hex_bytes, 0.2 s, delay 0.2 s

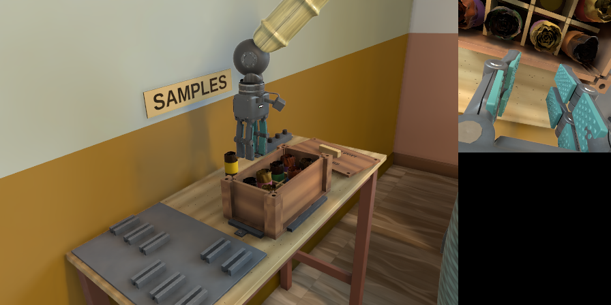R 37 361 845, -3 100 -4, -65 -6 -76, 43. Camera 507, -2 40 92, 100 6 0

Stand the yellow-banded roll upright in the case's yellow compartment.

63C6E181C82E8017FB9DB
